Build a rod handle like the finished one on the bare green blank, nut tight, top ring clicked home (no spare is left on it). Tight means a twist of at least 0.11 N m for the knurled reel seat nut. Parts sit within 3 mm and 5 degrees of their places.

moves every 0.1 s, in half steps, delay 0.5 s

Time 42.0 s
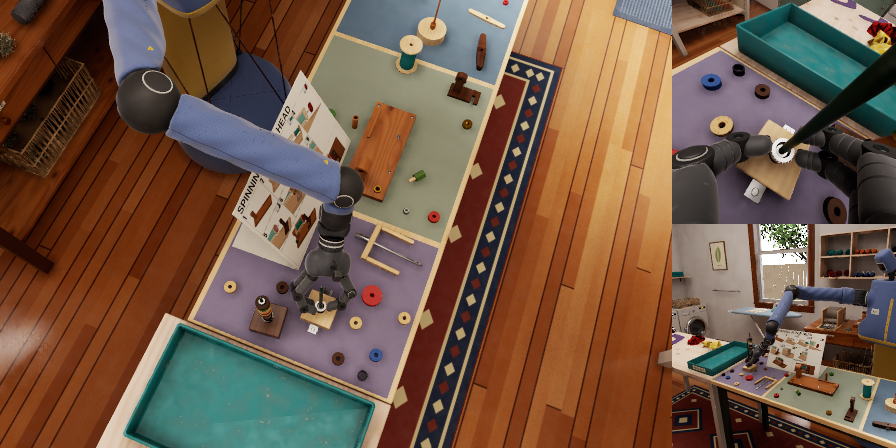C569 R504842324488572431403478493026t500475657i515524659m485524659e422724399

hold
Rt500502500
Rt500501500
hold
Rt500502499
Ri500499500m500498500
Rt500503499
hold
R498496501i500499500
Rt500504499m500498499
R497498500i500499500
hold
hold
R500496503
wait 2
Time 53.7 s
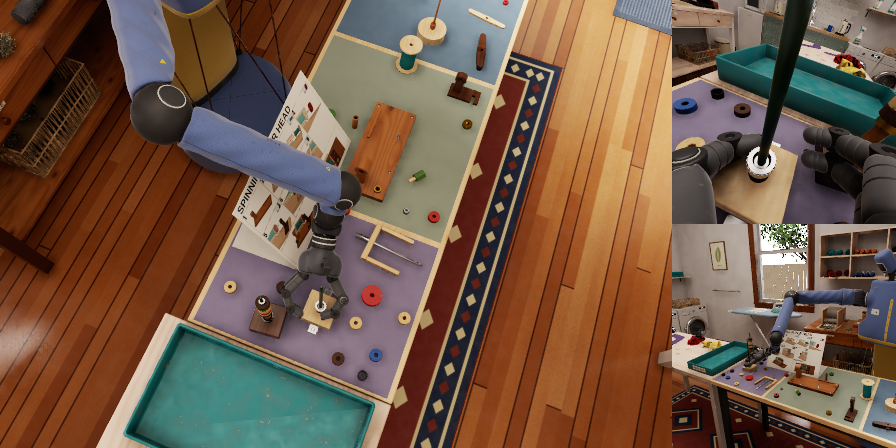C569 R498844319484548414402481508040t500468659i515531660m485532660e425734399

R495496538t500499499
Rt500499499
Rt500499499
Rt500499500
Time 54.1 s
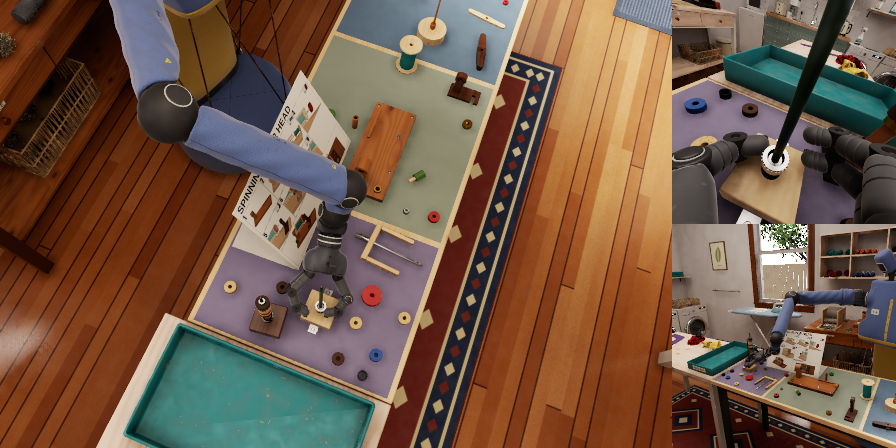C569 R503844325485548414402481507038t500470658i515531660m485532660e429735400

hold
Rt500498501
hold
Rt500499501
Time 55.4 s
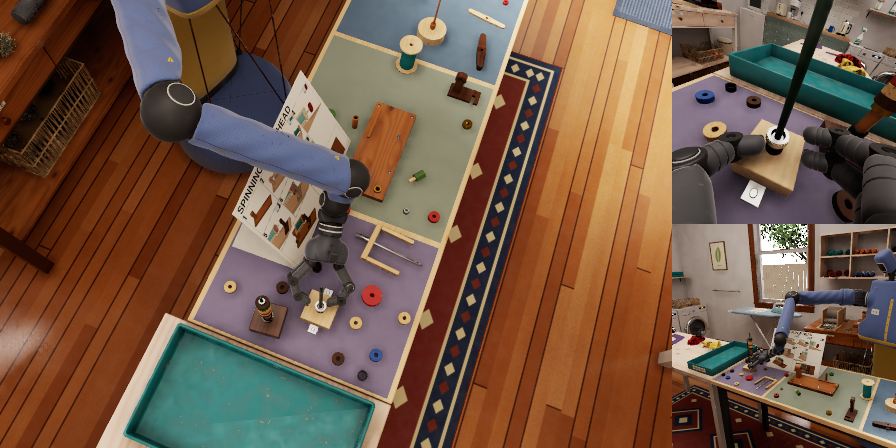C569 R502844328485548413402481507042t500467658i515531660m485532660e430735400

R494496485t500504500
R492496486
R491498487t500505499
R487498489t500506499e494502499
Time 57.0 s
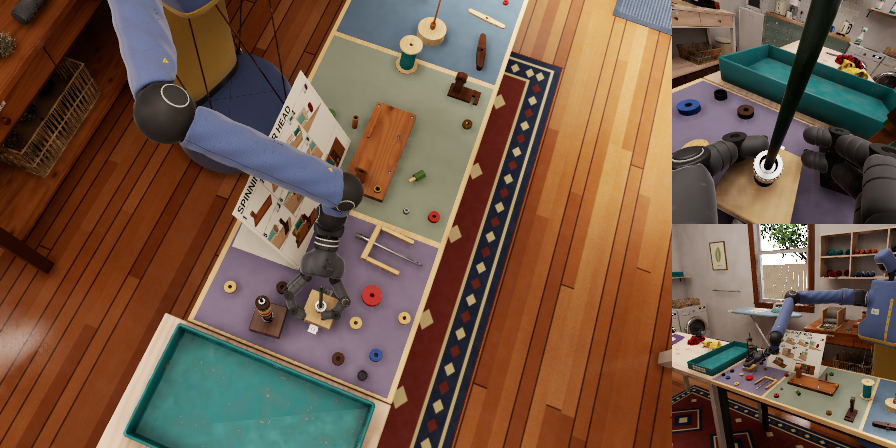C569 R503844322485548414402481507038t500470658i515531660m485532660e429735400

R495500486
R498498484t500505499
R495496484t500505500
R491496484
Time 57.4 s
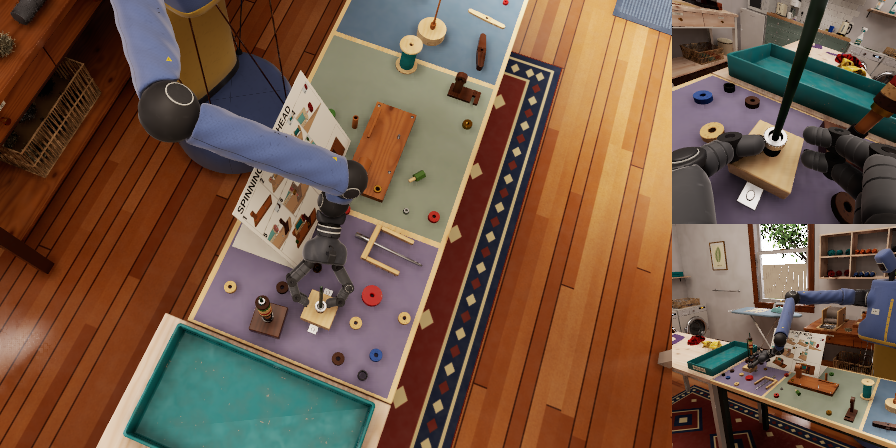C569 R501843327485548413402482506045t500463659i515531660m485532660e428734400

R489496485t500505500
R486498488t500506499
R485498489t500507498
R481498491
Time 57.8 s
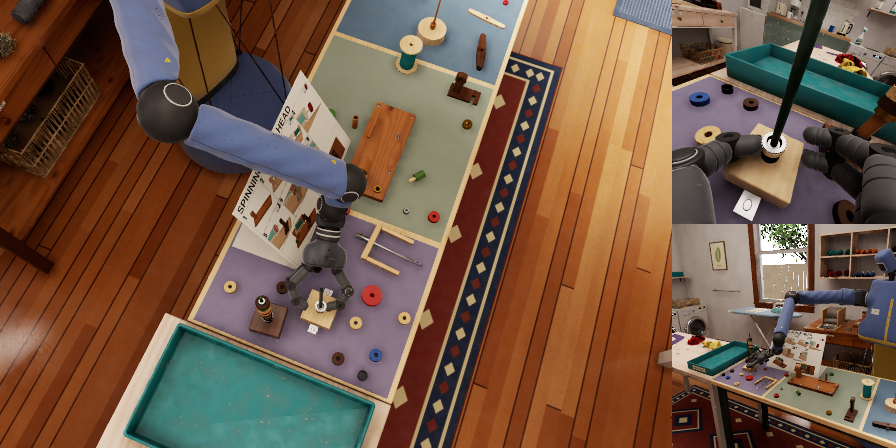C569 R501844324485548413402481507044t500464659i515531660m485532660e428735400

R482496496t500508498
R491496491
R506496491t500507497
R525496507
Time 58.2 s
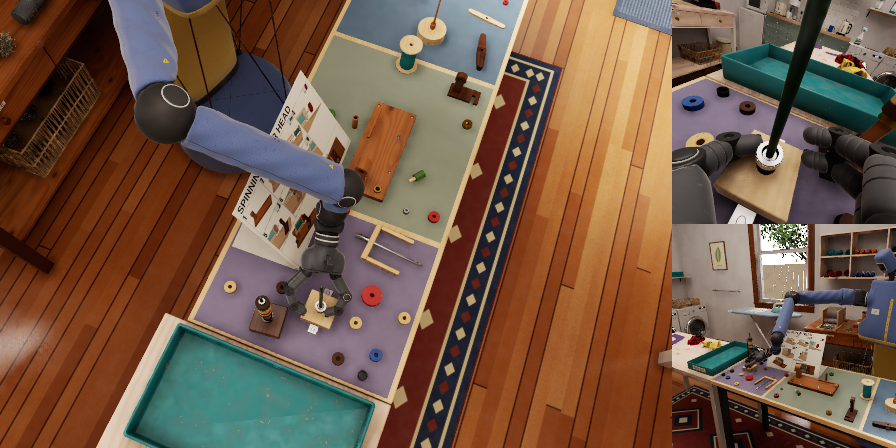C569 R499844321485548414402481507044t500465660i515531660m485532660e426735399

R535496529t500499499
R523496545t500497500
R503496552t500496501
R486496532t500497501
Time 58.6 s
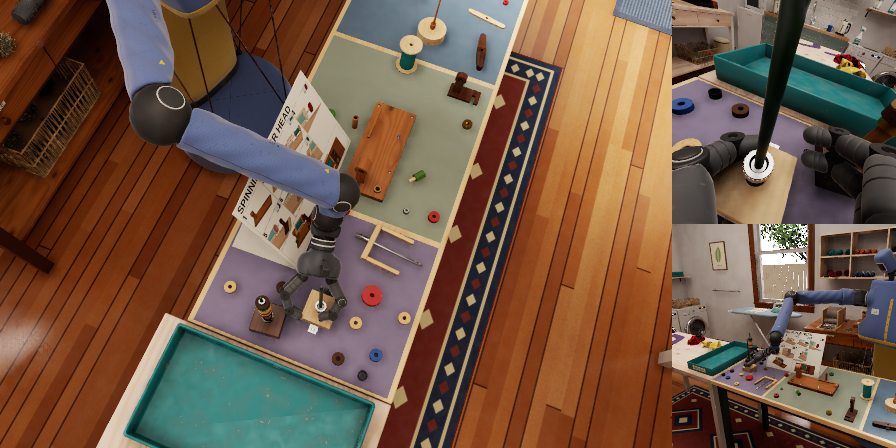C569 R499844318484548414402481507037t500472658i515531660m485532660e425735399

R479496505t500498501
R486498491
R494498485
R498498484t500504499
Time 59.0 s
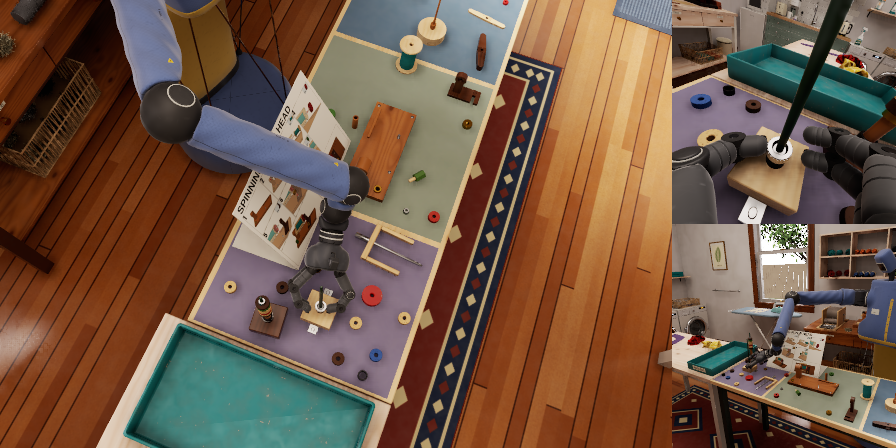C569 R502844327485548413402481507041t500468658i515531660m485532660e429735400

R495496484
R493496483t500505499
R489496485
R486496488t500506499
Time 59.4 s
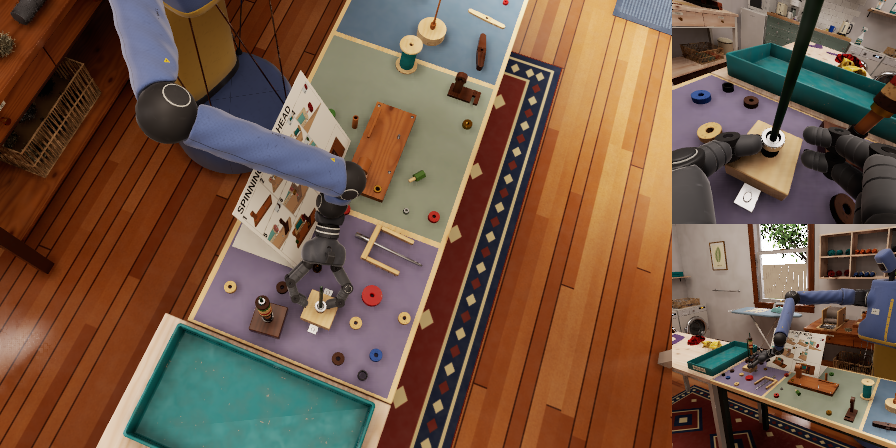C569 R501844326485548413402481506045t500464659i515531660m485532660e427735400

R485496489t500507499
R481496491
R483496493t500508498
R490496490t500508498
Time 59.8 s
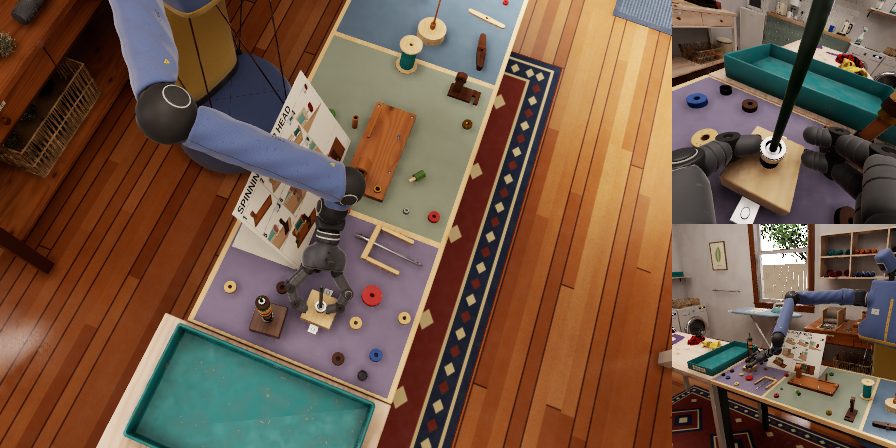C569 R501844323485548414402481507045t500464659i515531660m485532660e427735399

R505496489e508500504
R525496507t500504498
R535496529t500499499
R521498546t500496500
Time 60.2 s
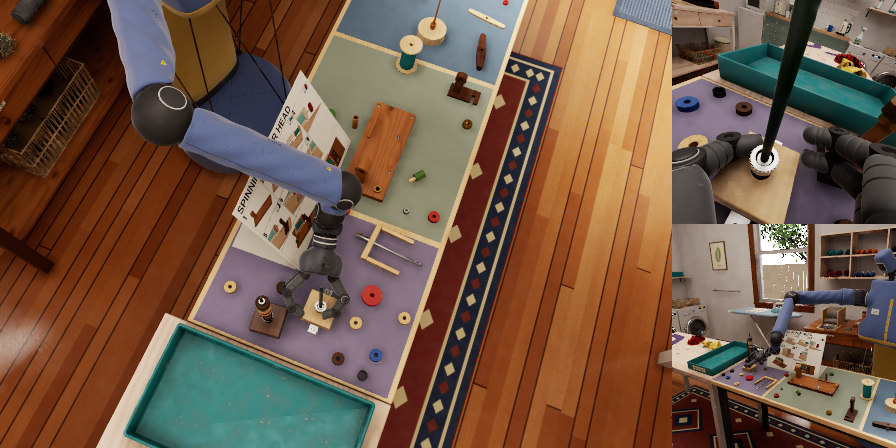C569 R498844319484548414402481508042t500467660i515531660m485532660e425735399

R502496550t500496500
R485496531t500497501
R479496505
R486498491
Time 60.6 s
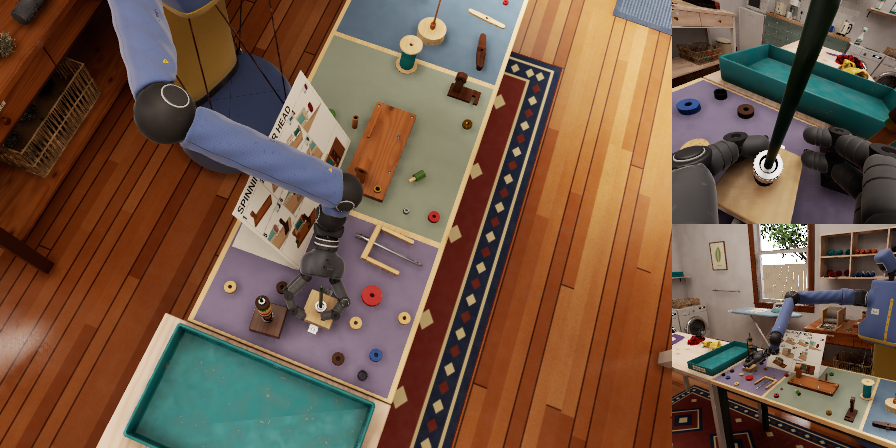C569 R503844322485548414402481507038t500471658i515531660m485532660e429735400

R494500485
R498500484t500504499
R495498484t500504499
R492496486t500505499
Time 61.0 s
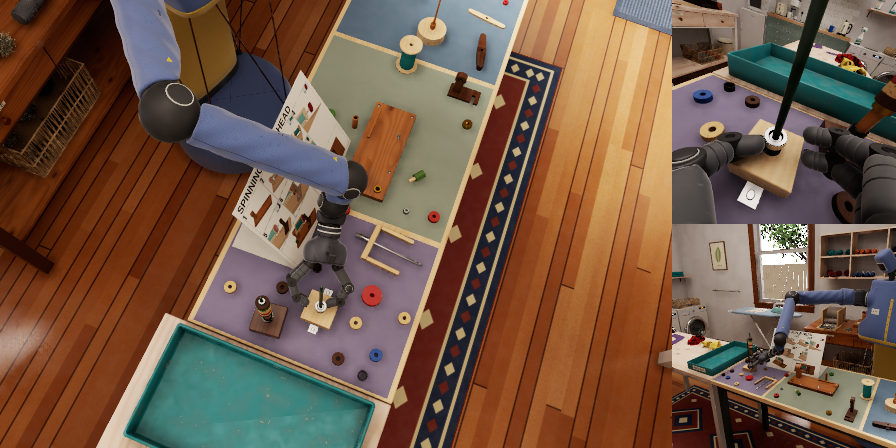C569 R501844327485548413402482507045t500464659i515531660m485532660e428735400

R489496485t500505500
R487496485t500506499
R483496487t500507499
R483496493
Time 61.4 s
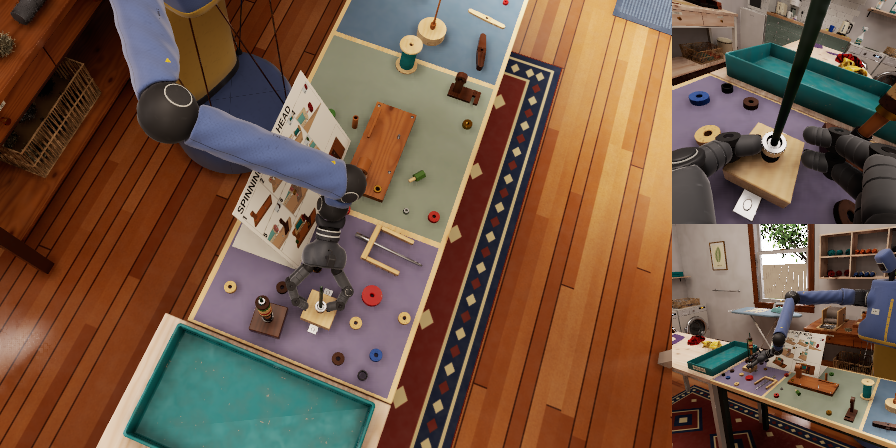C569 R501844324485548413402481507044t500464659i515531660m485532660e428735400

R482496496
R491496491t500507498
R505496489t500507497
R525496507t500505498
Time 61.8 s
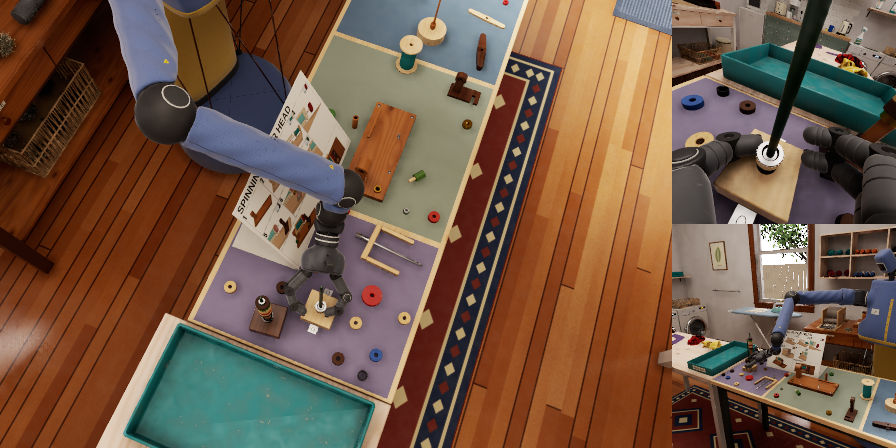C569 R499844321485548414402481507044t500465660i515531660m485532660e426735399

R534498527t500500499
R523498545t500497500
R504496554t500496500
R496494535t500497501
